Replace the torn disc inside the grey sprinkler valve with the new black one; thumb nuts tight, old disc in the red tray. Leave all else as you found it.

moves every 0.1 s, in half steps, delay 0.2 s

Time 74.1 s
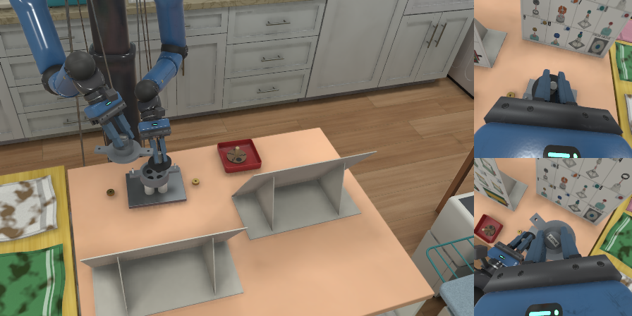C544 R439711485547582469445500416031e374712554 L457751506523562425404500471015e461720628

L492532503
L498518499
hold
L499500502
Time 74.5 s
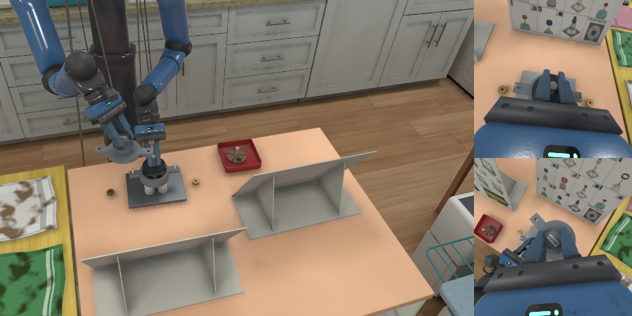C544 R439711484547582469445500416031e374712554 L454758508520562424403500475015e462719630

hold
hold
hold
L500506500
L501512498
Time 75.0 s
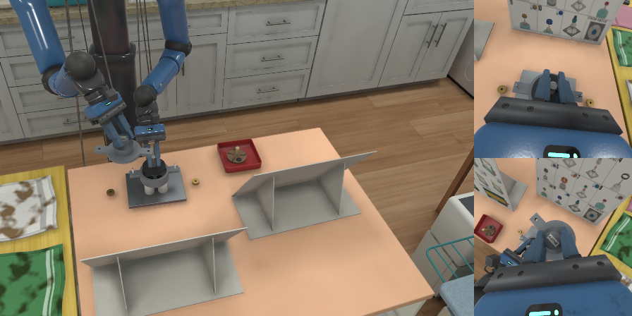C544 R439711484547582469445500416031e374712554 L454758508520562424403500475015e462719630

L501516498
L500520500
L499522502
L499520502
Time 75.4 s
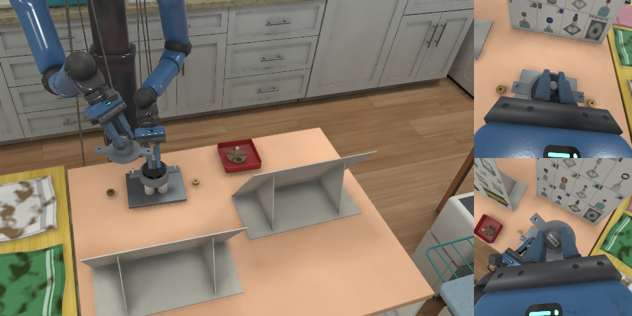C544 R439711484547582469445500416031e374712554 L454761508520562424403500475015e462719630

L499518502
L500514500
L500508500
hold
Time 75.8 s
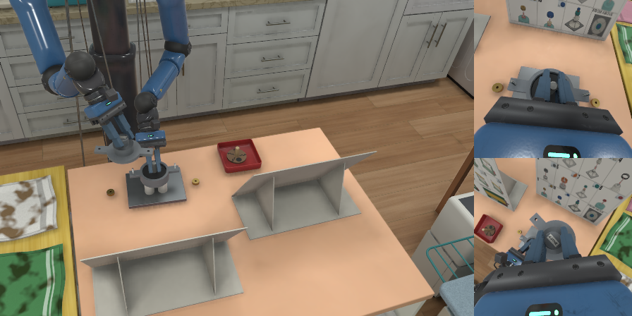C544 R439711484547582469445500416031e374712554 L454766508520562424403500475015e462719629

hold
L499500502500500500520
hold
hold
hold
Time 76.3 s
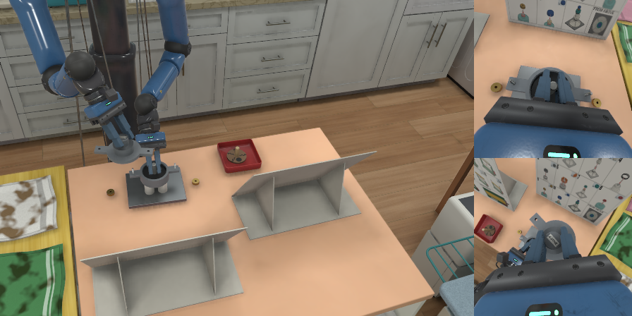C544 R439711484547582469445500416031e374712554 L454767508520562424403500475019e462719629

hold
hold
L498494506
L497488514
L493478528
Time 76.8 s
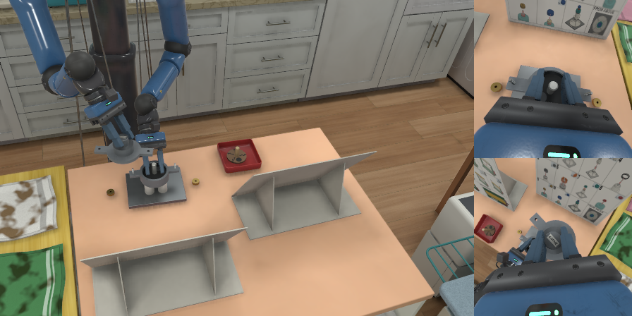C544 R439711484547582469445500416031e374712554 L454767508520562424403500475035e462719630

L489464543
L499458540500496500508
L522460521498490499500
R502504505 L549460500498482499500
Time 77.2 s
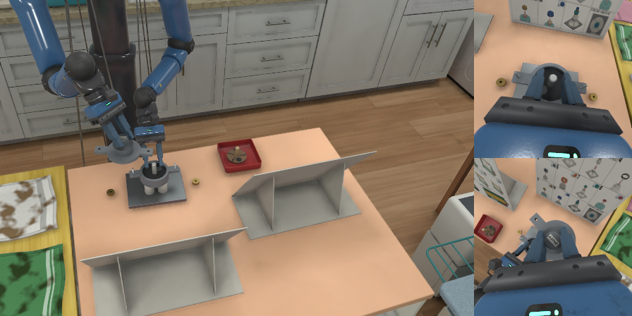C544 R439711484547582469445500416031e374712554 L452761515520562424403500474035e467716636

R506514511500498500500 L572454486499476497500
R514530525500494500500 L586452478497472497500
R522548541500490500500 L594452475498472499500
R530562555500488500500 L596454475500472500500
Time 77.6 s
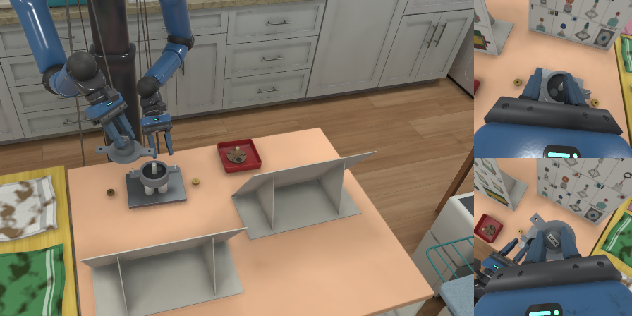C544 R441714486548582469446500416031e374713557 L465751515532561427408501460043e460717635

R534572565500486500500 L596456474500474500500
R537576569500484500500 L596456474500476500500
R536578568500484500500 L596456474502478501500
R534572561500484500500 L590460473502482501500
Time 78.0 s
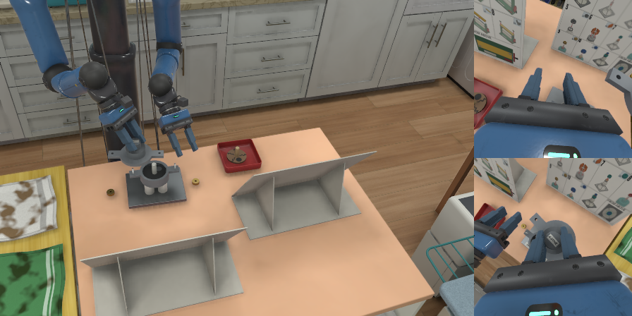C544 R448729499550582474455500411031e370718567 L486741509545561435418500443043e452721623

R529564552500486500500 L584464473502484501500
R519554538500490500500 L566470479500488500500
R508542518 L542478486500492500500
R502530507 L521488495
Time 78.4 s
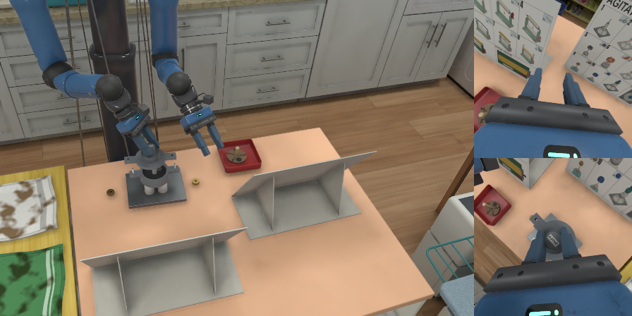C544 R455744511552583479465499406031e366720574 L506733503553562442426500432043e453724608

R499522502 L507494498500498500500
R497518501
R498516499
R498512499
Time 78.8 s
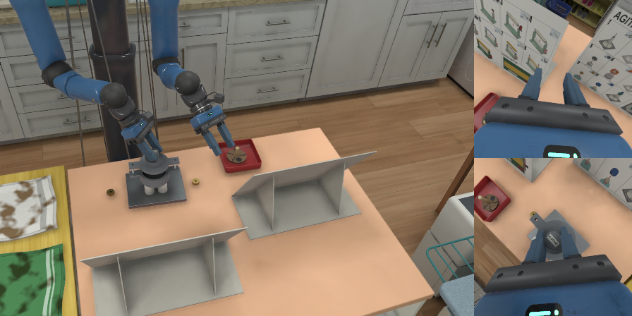C544 R455751513553583480466499406031e365721575 L510730502554563444428500430043e454724605

hold
hold
hold
hold
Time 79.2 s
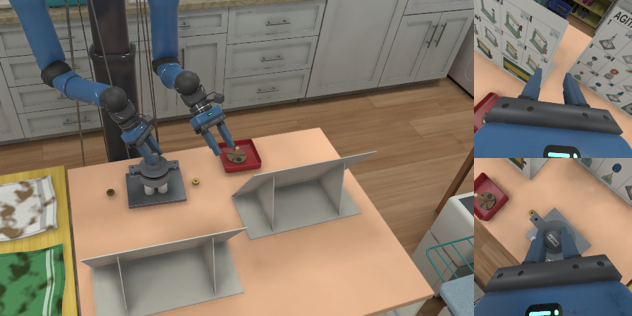C544 R455753513553583480466499406031e365721576 L510730502554562444428500430043e454724605

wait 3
R500506500
R500512500
R497516501
R497516501
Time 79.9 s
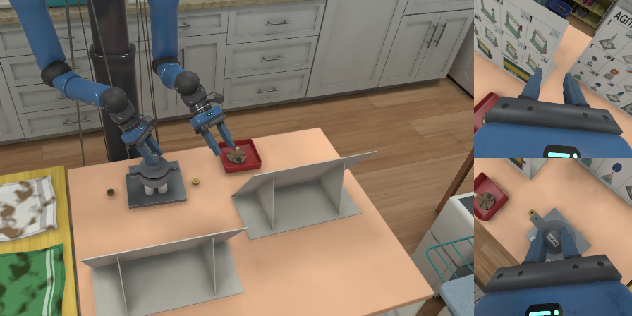C544 R455755513553583480466499406031e365721576 L510731502554562444428500430043e454724605

R500510500
hold
hold
R500498500500500500521 L500500500475472525500
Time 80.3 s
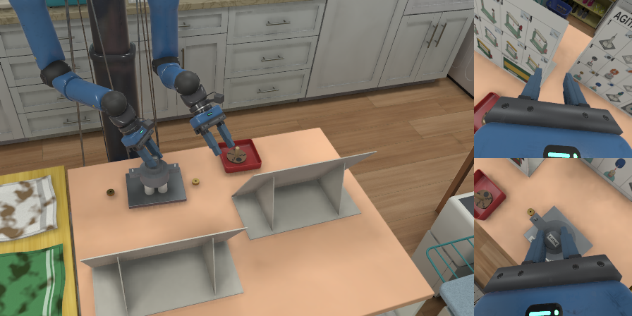C544 R455757513553583480466499406031e364721576 L510730502554562444428500430043e454724605

L500500500450444549500
R492490503 L499500502443436557500
R484478507500500500509 L499500502442434559500
R475470509499500502500 L500498500442434559500
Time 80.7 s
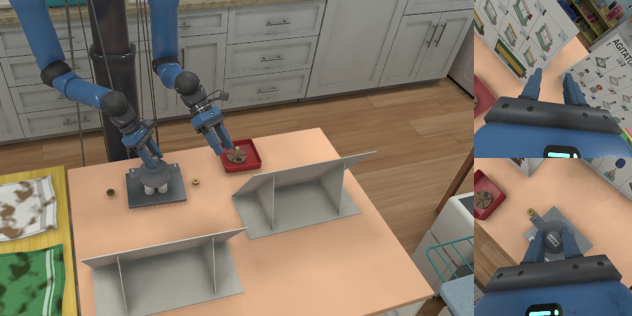C544 R455756513553583480466499406049e364721576 L510731502555562444460460417043e453724605

R464468509500498504500 L500498500442434559500
R454492508499496513500 L500500500442436559500
R445520504498494521500 L500500500442436559500
R430538503502492527500 L500500500442434559500
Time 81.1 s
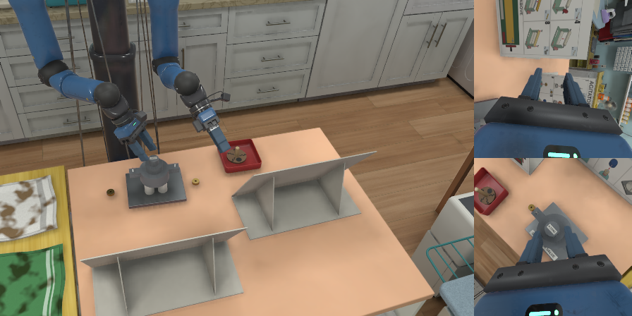C544 R447751515549585480467497406044e361722578 L510731502555562444526423441043e453724605

R419548503503490531500 L500498500442434559500
R418552500505490532500 L500498500442434559500
R420554496506490533500 L500498500442434559500
R432558486508488533500 L500500500442436559500
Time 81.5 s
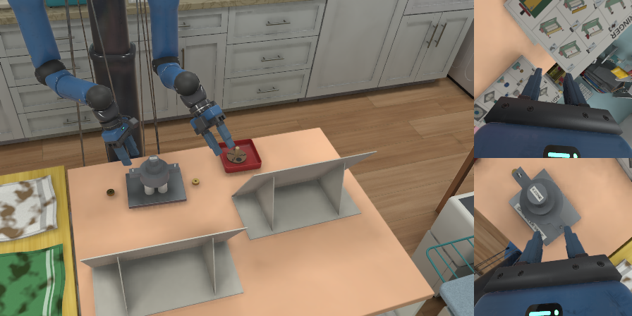C544 R428763515528595486476493403044e358723580 L510730502555562444579439511043e453724605

R448562473511488532500 L500500500442436559500
R465560463512490529500 L500500500442436559500
R479556460512490524500 L500502500447440557500
R488540470509492516500 L497510503469462539500
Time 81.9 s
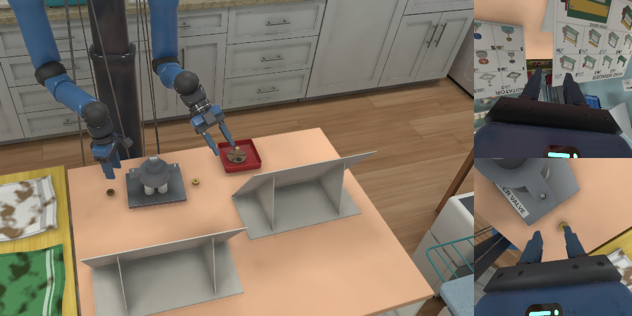C544 R417777509506600496486497401044e362721574 L510730502555562444575493566043e453724605

R492524482505488509500 L493516506493484519500
R497510492500454504500 L486530514505494515500
R498500499499414502500 L477544519511494521500
R499498502500396500500 L474556522513492527500
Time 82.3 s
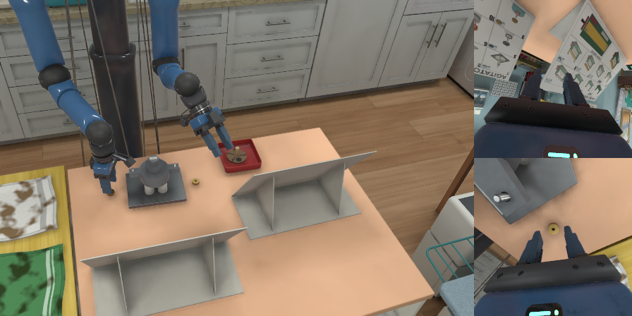C544 R416782505500600500504500400044e366719567 L508735503552567447565510575043e453724605

R500500500500394500500 L471562523516492530500
R501500498500394500500 L471566523518490531500
R503500499500394500500 L471564523519490529500
R502498501500394500500 L471564525519490527500
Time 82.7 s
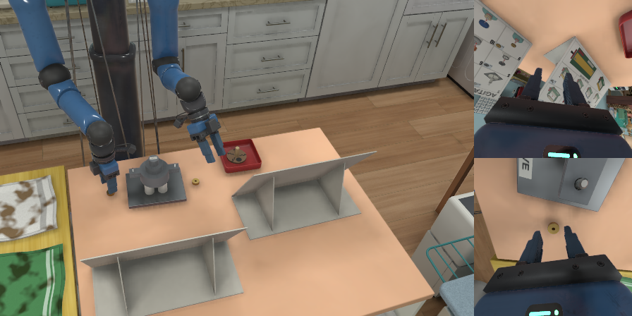C544 R416781505500600500575500434044e366719567 L502748508538583459557514581043e454724604

R499498502500394500500 L471562525519490527500
R499500502500394500500 L470562527519488527500
R500500500500394500500 L470562527520488525500
R500500500500394500500 L470562527522488526500
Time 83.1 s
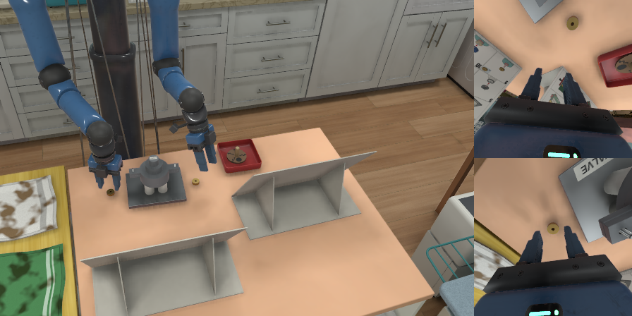C544 R416781505500600500600500509044e366719568 L496763514523594475547512587043e454724602

R500500500500394500500 L471560525523488524500
R500500500500394500500 L473554524522488521500
R500498500500394500500 L476548523519490518500
R500498500500394500500 L483534517515494512500
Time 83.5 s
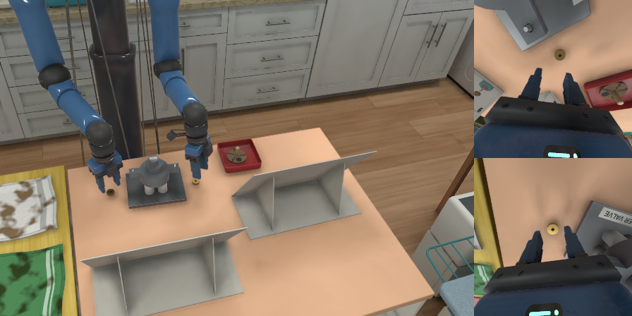C544 R416782505501600500553500585044e366719567 L489777520505600494536504593043e456724598

R500500500500394500500 L489520511510496508500
R498500499499394502500
R498500499499394502500
R499500502500394500500 L500500500
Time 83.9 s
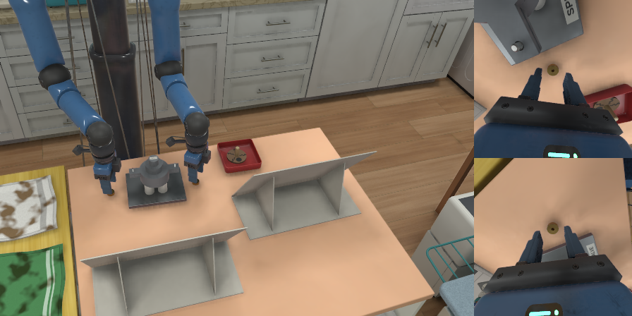C544 R416781505500600500484500599044e366719567 L487781522500600500533500594043e457724596

R499498502500394500500
R500498500500394500500
R500500500500394500500
R500500500500394500500
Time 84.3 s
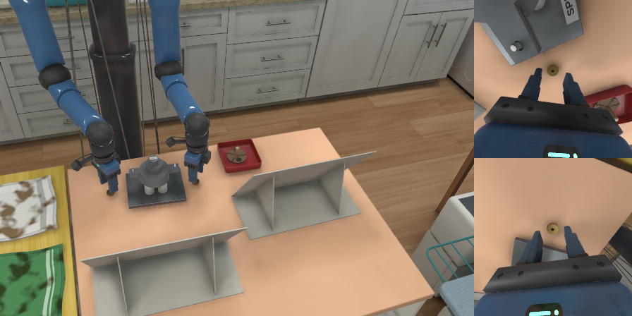C544 R416781505500600500417499556044e366719567 L487782522500600500533500594043e457724596

R500500500500400500500
R500500500500438500500
hold
hold
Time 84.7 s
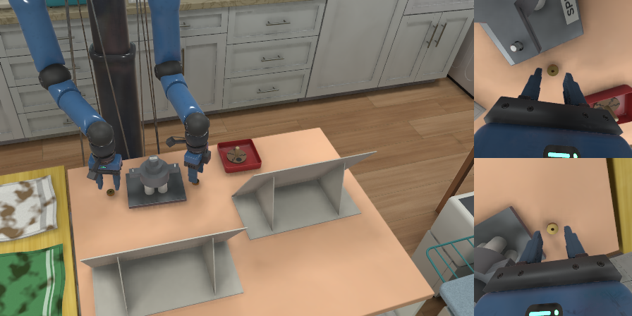C544 R416782505499600500400499492044e366719567 L487782522500600500533500594043e457724596

R500498500500500500500
hold
R500500500 L500500500
R500510500 L498510499
R502520501 L498520499
R502526501 L500526500
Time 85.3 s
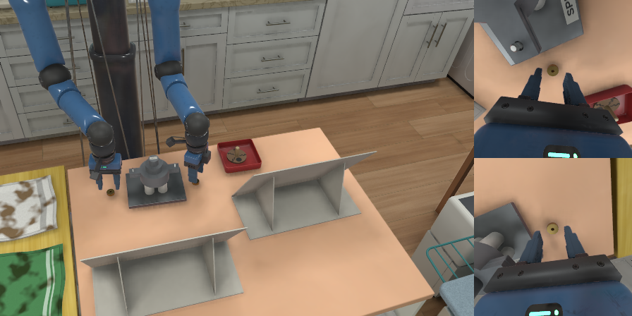C544 R416782505499600500400499491044e366719567 L487782522500600500533500594043e457724596

R500530500 L500528500
R500528500 L500526500
R500520500 L500520500
R499510502 L499512502
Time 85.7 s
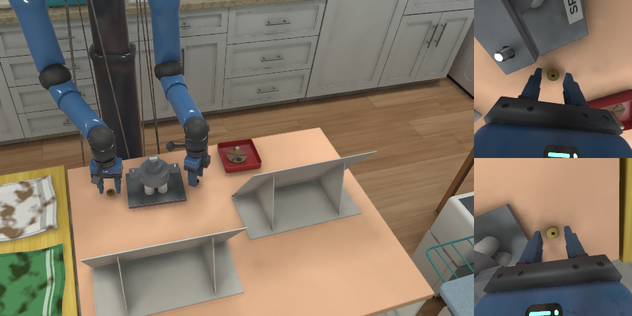C544 R416788505499600500400499491044e367718566 L486788522500600500533500594043e457724596

hold
hold
R500500500500500500460 L500498500500502500460
R500500500500500500460 L500498500500502500460
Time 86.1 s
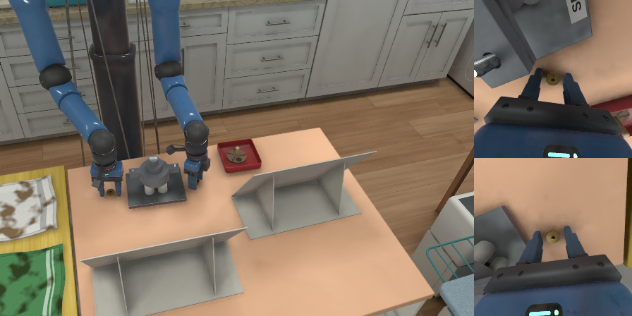C544 R416790505499600500400499491044e367718566 L486790522500600500533500594043e457724596

R500500500500500500460 L500500500500500500460
L500500500
R499500502500500500463 L500500500500500500471
hold
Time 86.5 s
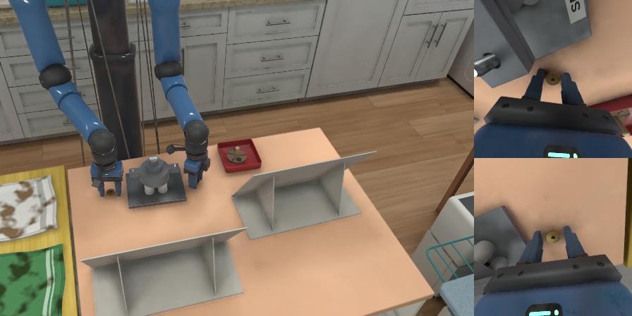C544 R416790505499600500400499491024e367718566 L486790522500600500534500594022e457724596

hold
hold
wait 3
R500488500 L500488500
R503474499 L498476499
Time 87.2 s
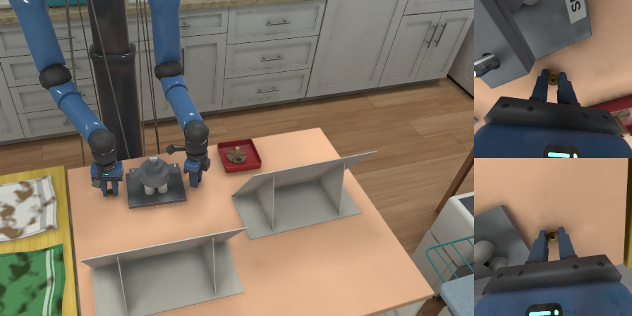C544 R416790505499600500400499491023e367719567 L486790522500600500534500594022e457724596

R513454501500504500500 L490456498498504499500
R524436505501508503500 L480438496498510499500
R534422507502510505500 L472424493500514500500
R540416507502512505500 L469418492500518500500
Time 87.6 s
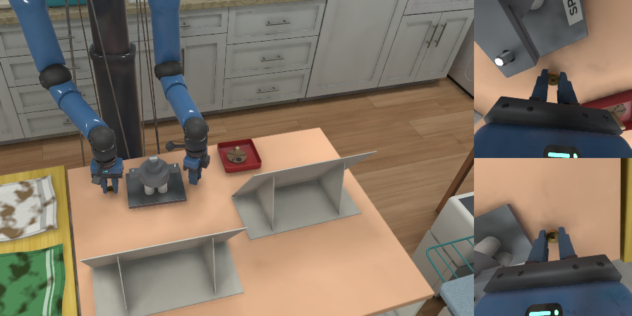C544 R418783505499600500400499493023e368718566 L485783521500600499536501593022e456724597

R541418505502512505500 L467420491498518499500
R538428507503512503500 L465428490499516502500
R544452513501510498500 L461452491502516501500
R547476517496506494500 L456474491502516501500
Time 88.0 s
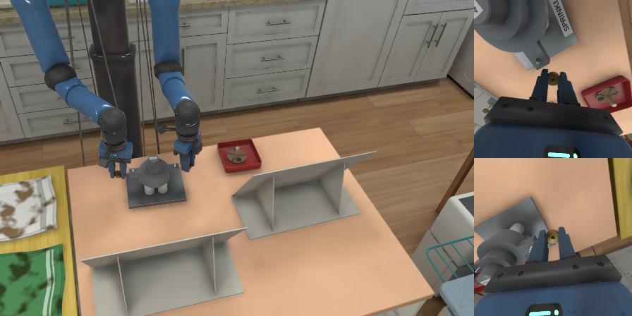C544 R427765507496600502400496502023e375715563 L478765520501600498548501588022e456724596

R535496514496504494500 L464494492502512501500
R520506508498504495500 L478504496502508501500
R509506504
R502502501501500498500 L498502499
